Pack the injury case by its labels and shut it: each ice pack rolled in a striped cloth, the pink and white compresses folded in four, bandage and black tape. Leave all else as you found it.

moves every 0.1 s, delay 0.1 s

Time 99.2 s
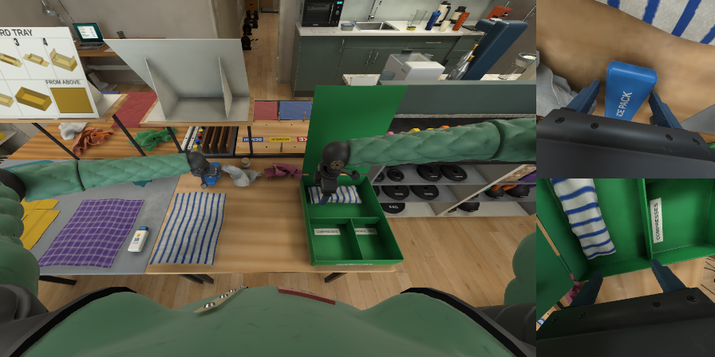C552 R549652347500600501500501400085e665555316 L422688397500593537400499500086e330587305 E500552

hold
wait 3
R501500499
hold
hold
hold
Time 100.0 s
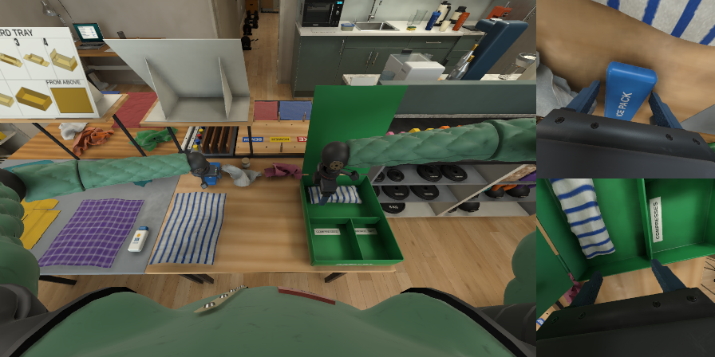C552 R549652347500600501500501400085e664556317 L421688397500593537400499500086e329587305 E500552

L501499499500500500496
hold
L500498499500500500496
L500498499500500500496
L500498499500500500496
hold
L500499499501500500496
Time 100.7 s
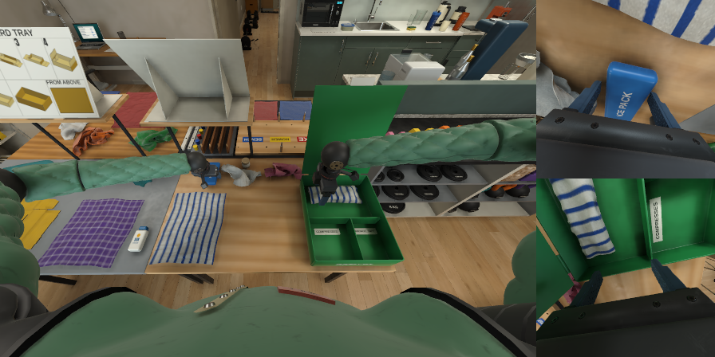C552 R549652347500600501500501400085e664556317 L422688397500593537400500500081e329587305 E500552

L500499499501500500496
L500499499500500500496
L501498499500500500496
L501498499500500500496
L500499499500500500496
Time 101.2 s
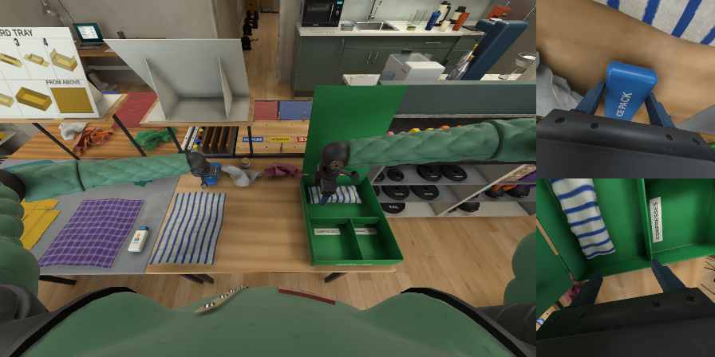C552 R549652347500600501500501400085e664556317 L422688397500593538400500500069e329587305 E500552

L500499499500500500496
L500499499500500500496
hold
L500499499500500500496
L500499499500500500505
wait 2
L500491497
L500483494
L499476489500503500500e494488497
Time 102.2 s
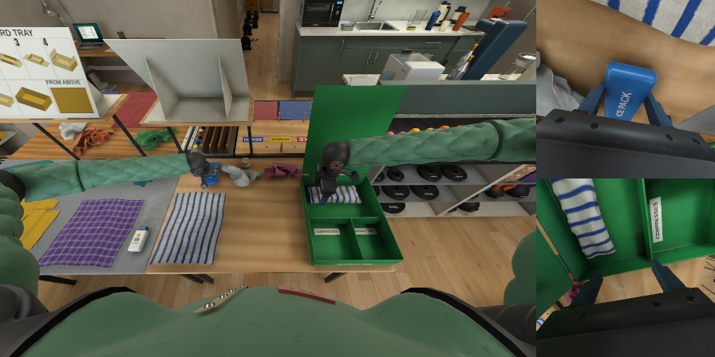C552 R549652347500600501500501400085e664556317 L421687396500593537400500500066e329587305 E500552

L498476481500506500500e490486491
L497480474501509500500e488487486
L495487468501512500500
L495492466500513500500
L495495465500513500500
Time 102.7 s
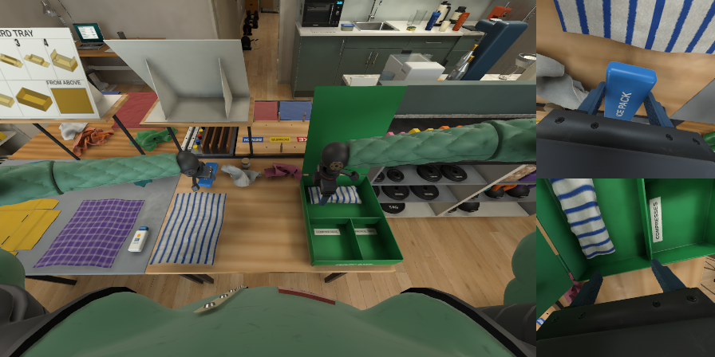C552 R549653347500600501500501400085e664556317 L420678386504593538401499513066e322580297 E500552

L495497467500513500500
L494497469500515500500
L495497473500516500500
L497498477500517500500
L497498480500517500500e494490491
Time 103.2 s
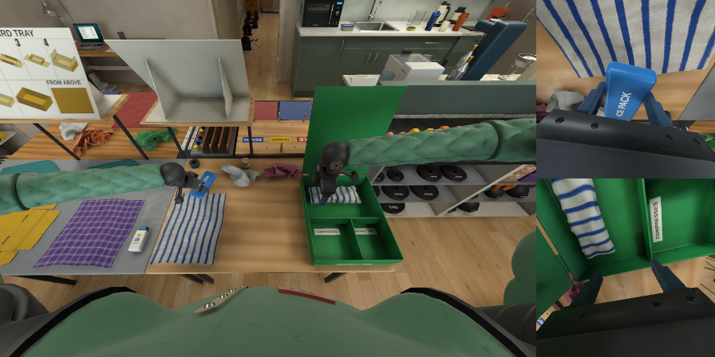C552 R549653347500600501500501400085e665556317 L417677370514593535408500539066e315575284 E500552

L496498482500517500500
L497498483500518500500
L497499483500518500500
L497498484500517500500
L497498485500517500500
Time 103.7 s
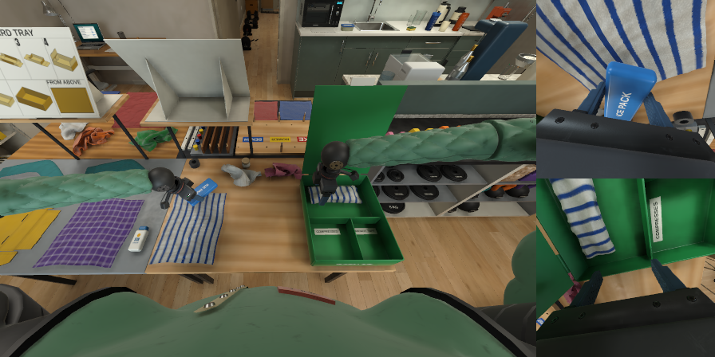C552 R549652348500600501500501400085e665556317 L415677360524593528425500566066e311570277 E500552

L497498484500517500500
L497499484500518500500
L497499484500518500500
L496499484500517500500
L496499483500517500500
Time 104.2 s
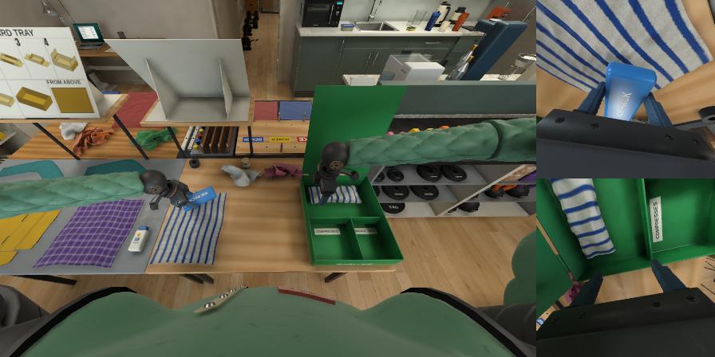C552 R549652348500600501500501400085e665556317 L413677353532593519450500587066e309567271 E500552

L496499482500517499500e499496497
L496499480500517499500e499495497
L496500478501518500500e499497496
L495504474501518500500e498498494
L495508473500517500500
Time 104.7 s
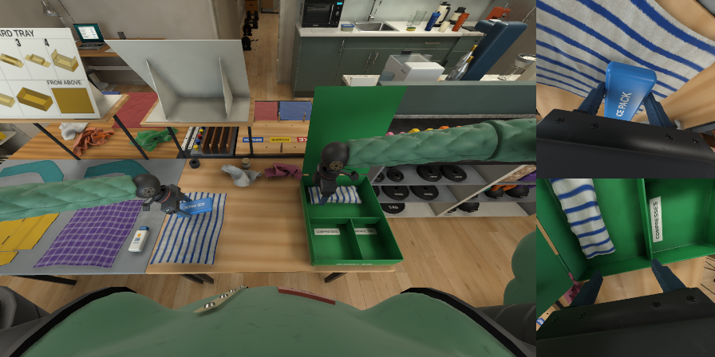C552 R549653348500600501500501400085e665556317 L411679343537593508480500598066e307565267 E500552

L496512480500512500500
L498515489500508500500
L500515496500504500500
L501512499
L501505500
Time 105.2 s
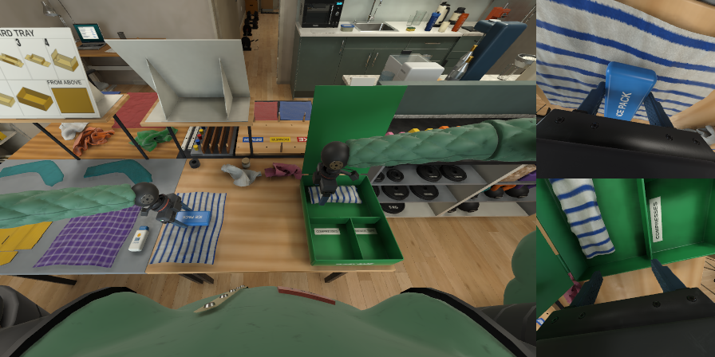C552 R550653348500600501500501400085e665556318 L409686335538593500500500600066e307566266 E500552

hold
hold
hold
hold
L501499499500500500520
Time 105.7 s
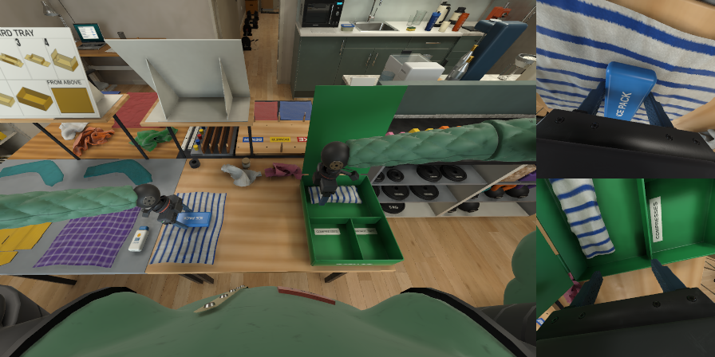C552 R549653348500600501500501400085e665556317 L409687335538593500500500600066e308566267 E500552

hold
hold
hold
hold
hold
hold
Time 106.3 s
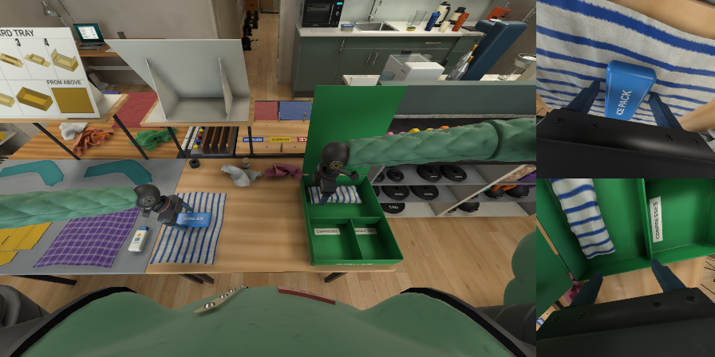C552 R549653348500600501500501400085e665556317 L409687335538593500500500600086e308567267 E500552

hold
L500491499
L498484499
L493477499500500501500
L489475501500500502500
L486480509500500506500
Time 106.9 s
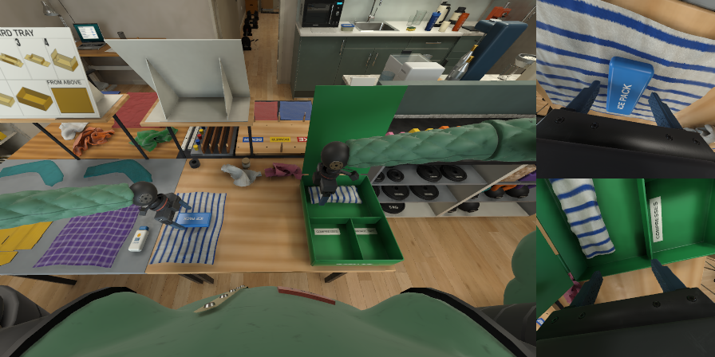C552 R549653348500600501500501400085e665556317 L407682335537593500500500600086e306564263 E500552

L484488518500500510500
L486494525500500510500
R501499500499500500500 L487496529500500509500e508501528
L488498530500500510500
R501499499 L490498528500500510500
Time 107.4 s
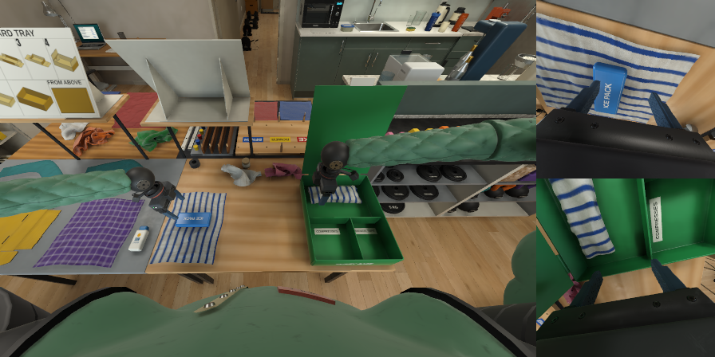C552 R549653348500600500500500400085e665556318 L399677345524597500500500600086e307563267 E500552

L491502528500500510500
L492505528501500510500
L494507525501500509500
L496507521500500508500
L497506516500500506500
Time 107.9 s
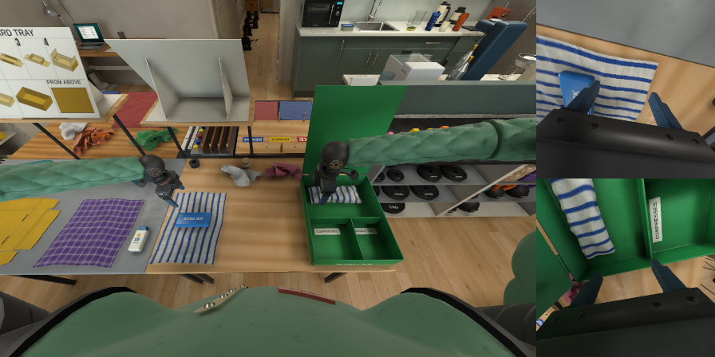C552 R549652348500600500500500400085e665556317 L394679360507600500500500600086e312564280 E500552

L499504511501500505500
hold
L500499500
hold
hold
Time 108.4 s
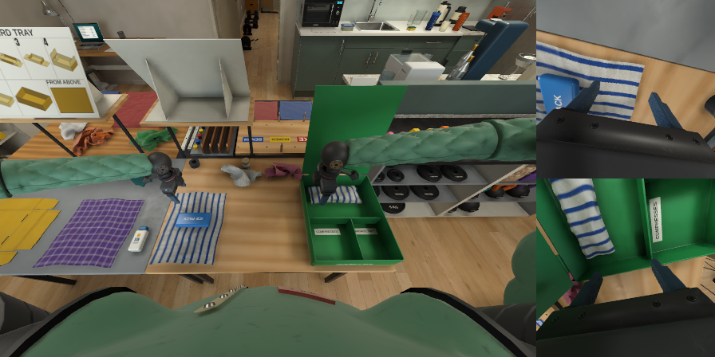C552 R549652347500600500500500400085e664556317 L393681365500600501500499600086e314566286 E500552

hold
L502499499
L503498500 B500502500
L504498500 B499503500
L505498500 B499504500
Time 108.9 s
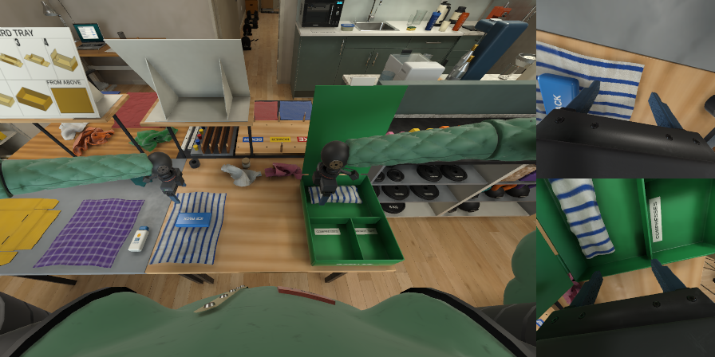C552 R549653348500600500500500400085e664556317 L393681365500600501500499600086e314566286 E500552

L506499499 B499505500
L507498500 B498507500
L508499501 B498508500
L510498502e507500515 B498509500
L510499502 B497510500
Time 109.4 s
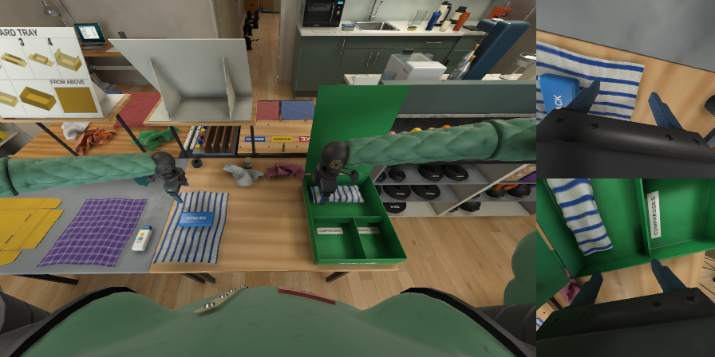C552 R549652348500600500500500400085e665556317 L397681366500600501500499600086e316567288 E500552

L511498502 B497511500
L512498501 B497511500
L513498502 B497512500
L514499503 B497513500
L514499503 B497514500
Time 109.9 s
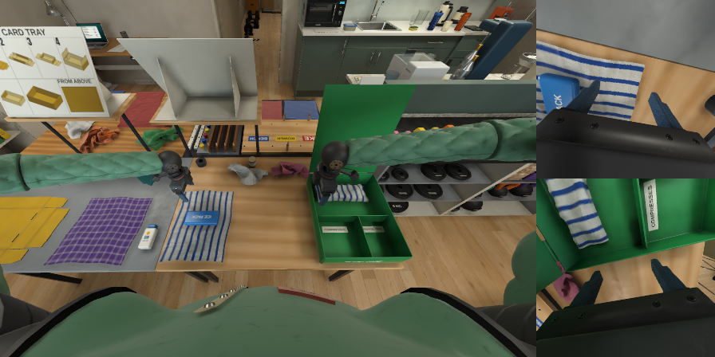C552 R549653347500600500500500400085e665556317 L403681368500600501500499600086e318567293 E500552

L515499503 B496515500
L516498503 B496516500
L516498502 B496516500
L516498502 B496516500
L517499503 B496516500
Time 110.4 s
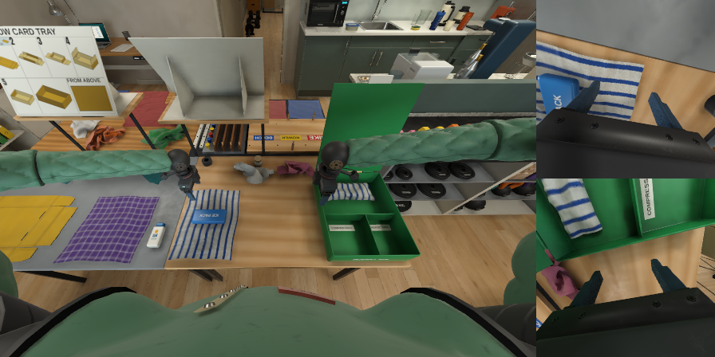C552 R549652347500600500500500400085e665556317 L412681370500600501500499600086e322569300 E500552

L517498504 B496517500
L518499503e513504519 B495517500
L517499503e513502519 B495517500
L517498503 B496517500
L517497503 B496517500
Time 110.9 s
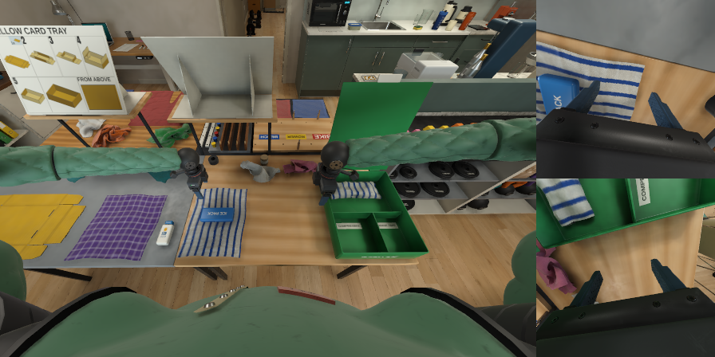C552 R549653347500600500500500400085e665556317 L419682372500600501500499600086e326571306 E500552

L516499503 B496516500
L517499503 B496517500
L516499503 B496516500
L515499502 B496515500
L516498502 B496515500
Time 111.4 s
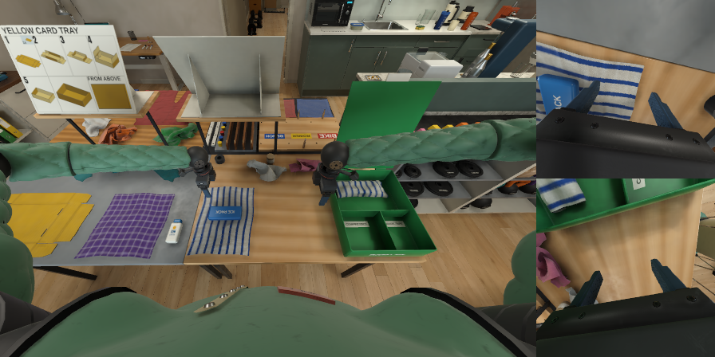C552 R549653347500600500500500400085e665556317 L428682374500600501500499600086e331573312 E500552

L514498502 B496514500
L513499503 B497514500
L513499502 B497513500
L512498502e512501514 B497512500
L510498502 B497511500
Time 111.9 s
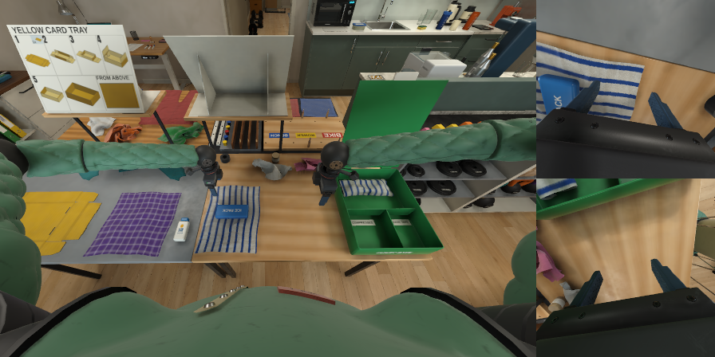C552 R549653347500600500500500400085e664556317 L436682376500600501500499600086e336574318 E500552

L510498502 B497510500
L509499501 B498509500
L508498500 B498507500
L507499500 B498506500
L506499500 B499506500
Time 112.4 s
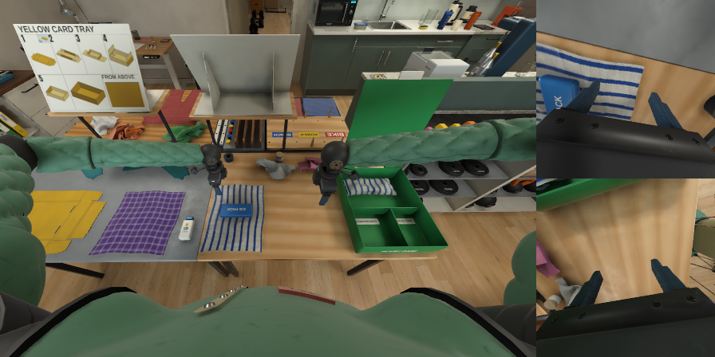C552 R549653347500600500500500400085e665556317 L440681377500600501500499600086e338574321 E500552

L505498500 B499505500
L503498500 B499503500
hold
L501499499
hold
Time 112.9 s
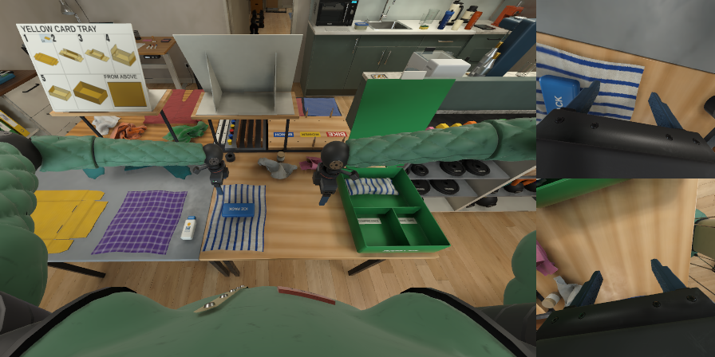C552 R549652347500600500500500400085e664556317 L441681377500600501500499600086e339575322 E500552

hold
hold
hold
R491501503500500500460 L500499499500500500460
R481503507500500500460 L500499500500500500460
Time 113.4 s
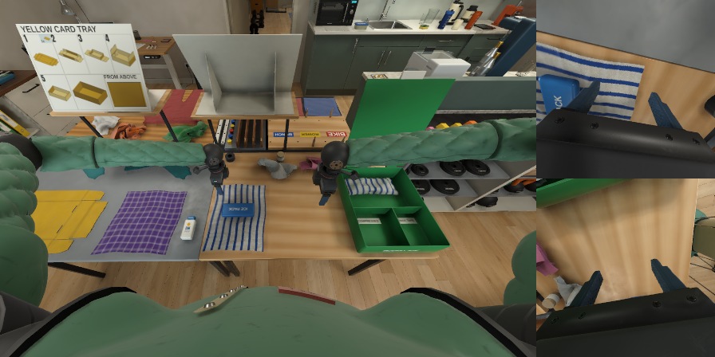C552 R549653347500600500500500400085e664556317 L441681377500600501500499600086e339575322 E500552

R470506512500500500460 L499499501500500500460
R463509515500500500462 L499499501
R460511517e461510538 L499499501
R462512516500500500500e461508535 L500499500499500500500
R463513516 L500498500499500500460
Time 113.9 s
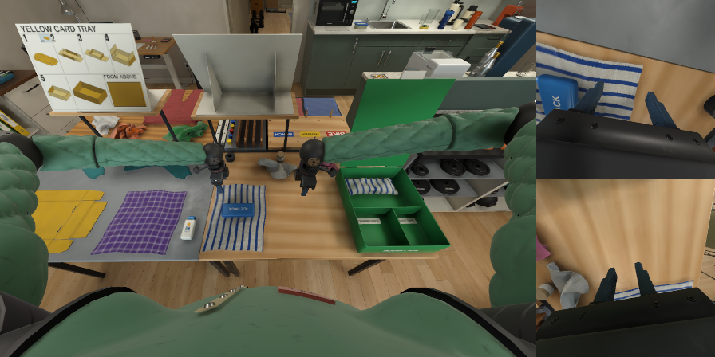C552 R532658355500600499500499400033e650559331 L441681378500600500500500600062e340575322 E500552

R463513516 L500498501
R464514517 L500499501
R465516517500500500500 L501499501
R466517518 L501499501499500500500
R466517518e460514521 L501500501
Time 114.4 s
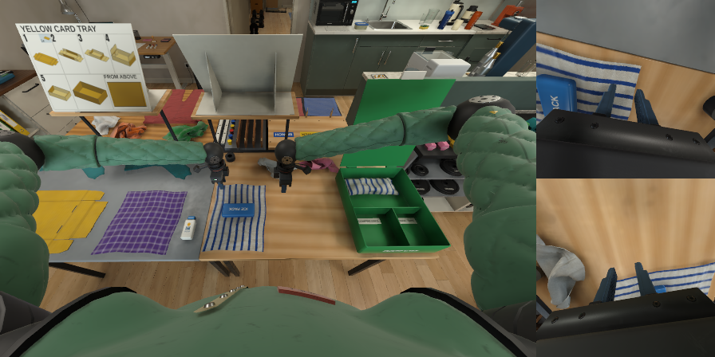C552 R513666364501600498500498400033e631566345 L441682379500600499500501600033e340575323 E500552

R467517517500500501500 L501500501
R466518518 L501500501
R467520518 L501501501
R469521518500500500500 L501502501
R474520516e464516511 L501504501499500500500
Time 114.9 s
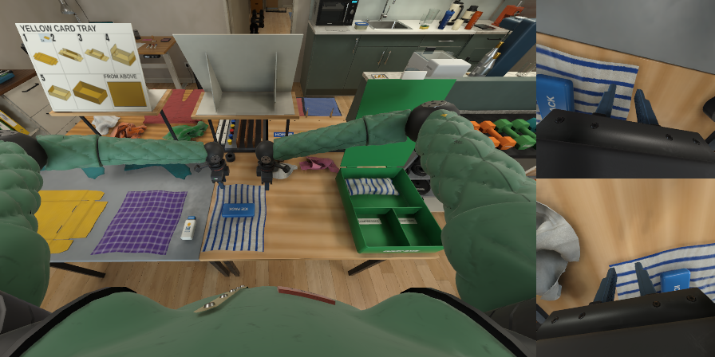C553 R495677374500600498500498400033e612574354 L441683380500600498500502600033e341575323 E500552

R477518514 L501504501
R484514510 L501503500
R489509507 L502501499
R495503503
hold
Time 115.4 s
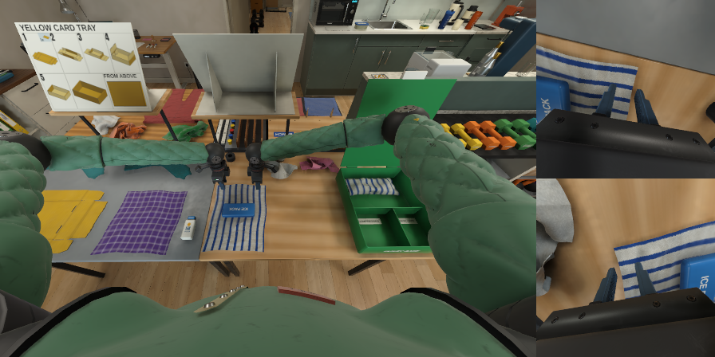C553 R485685380500600498500498400033e599580357 L442685380500600497500503600033e343576323 E500552

hold
hold
L500499500
hold
R501500499 L501500499
R501502499 L501501499
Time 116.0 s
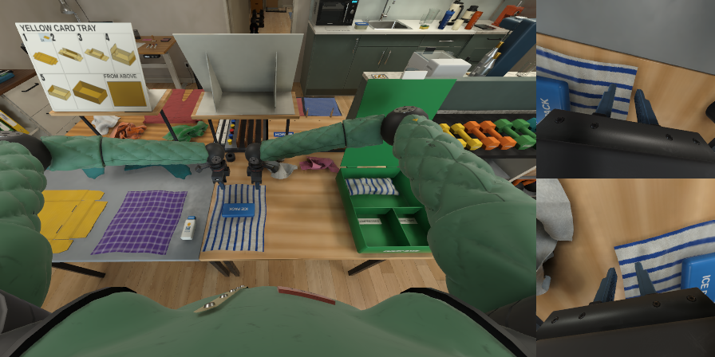C553 R485685380500600498500498400033e599580358 L442685380500600497500503600033e342577324 E500552

R501504499 L501504499
R501506499 L501506499
R501507499 L501507499
R501507499 L501506499
R501505499 L501505499
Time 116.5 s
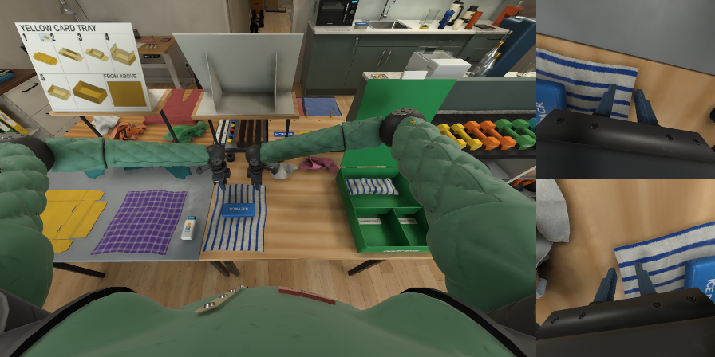C553 R485688380500600498500498400033e598582357 L442688380500600497500503600033e343578324 E500552

R501503499 L500503499
L500501498
hold
hold
R501500496500500500489 L501500496500500500489
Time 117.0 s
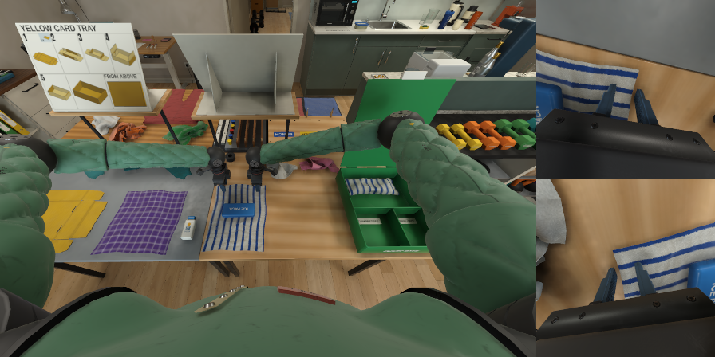C553 R485690381500600498500498400033e598583357 L442690381500600498500502600033e343579324 E500552

R501500494 L501500494
R501500495
L500500497
hold
hold
hold
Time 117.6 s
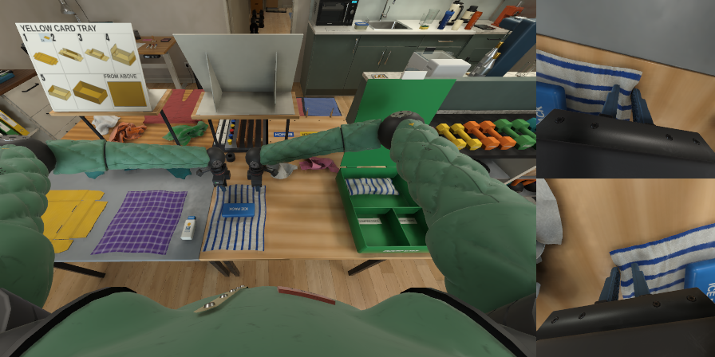C552 R485690379500600498500498400022e598583357 L442690379501600498500502600022e343579324 E500552

hold
R501500496500500500490 L501500496500500500490
R501500494 L501500494
R501500494 L500500494
R501500497500501500497 L500500497500500501497
hold
R502500499500500500504
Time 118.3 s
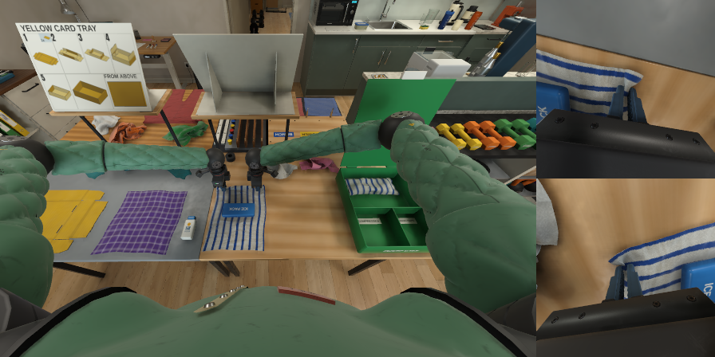C552 R485690378500600498500498400007e598584357 L442690378500600497500503600009e342579323 E500552

hold
R501500499
hold
L501500499500500500505
hold
R501500499500500500494 L501500499500500500495
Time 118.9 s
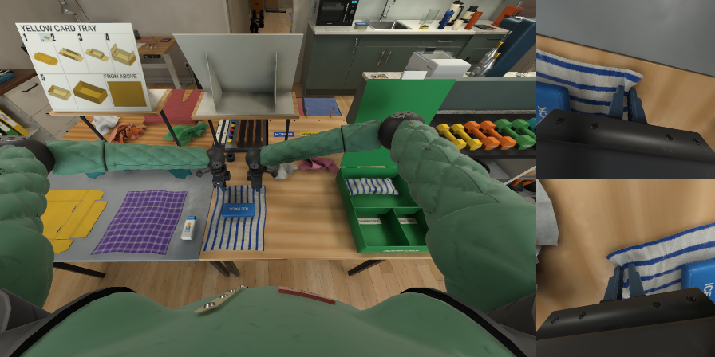C552 R485690378500600497500497400011e598584357 L442690378500600497500503600009e343579323 E500552

R501500498500500500494 L501500498501500500493
R501500497500500500494 L501500497501500500493
L501500496500500500494
R501500497 L501500497500500500495
hold
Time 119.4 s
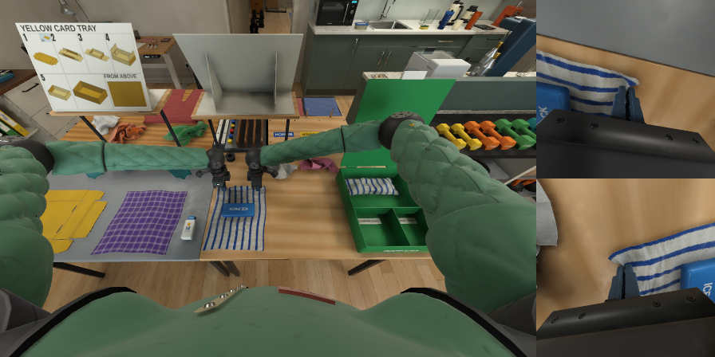C552 R485690378500600497500497400002e598584357 L442690377500600497500503600003e342579323 E500552

hold
hold
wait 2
R501494497502500500500e498497501 L501495498502500500500e502498503
R501488496504500500500e500492502 L501488497504500500500e499494501
R501481495507500500500e502489502 L501480495506500500500
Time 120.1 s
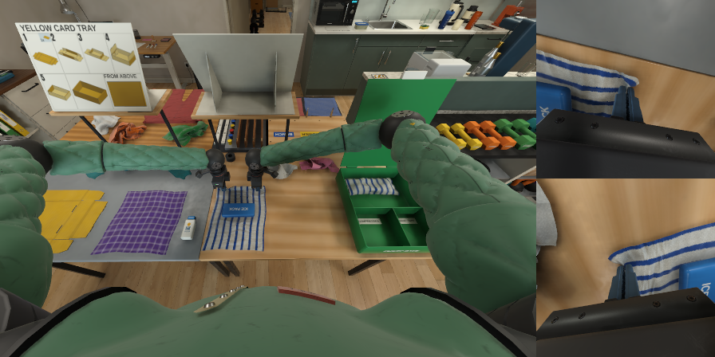C553 R485689377500600499500499400002e599583357 L442689377500600500500500600002e342579322 E500552

R501477492508500500500e503488502 L501477491507500500500
R501476489507500500500 L500476489508500500500
R501477486507500500500 L501477487507500500500
R501480484507500500500 L501480484506500501500
R501482482507500500500 L501482482507500501500
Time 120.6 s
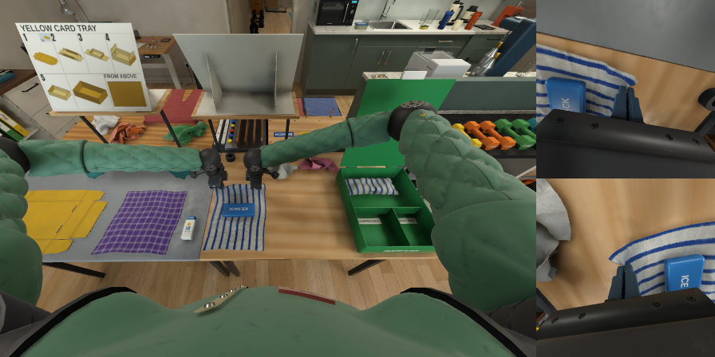C552 R485678372500599512500512401002e601576358 L442678372501599512500488599002e336574318 E500552

R501485480507500500500 L501485480507500500500
R501487479506500500500 L500487479507500500500
R501490477506500500500 L501490477507500500500
R501492477507500500500e495498502 L501492476507500500500
R501496476507500500500 L501495476507500500500
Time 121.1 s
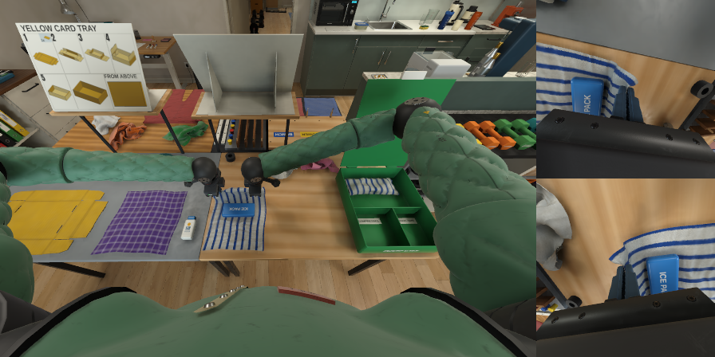C552 R485671362500597524500524403002e603574358 L442671362500597525500475597002e331573311 E500552

R500498476507500500500 L500498476507500500500
R500501475507500499500 L500501475507500500500e495505491
R501502476507500499500 L501502476507500500500
R501504476507500500500 L501504477507500500500
R501507477507500500500 L501507477507500500500
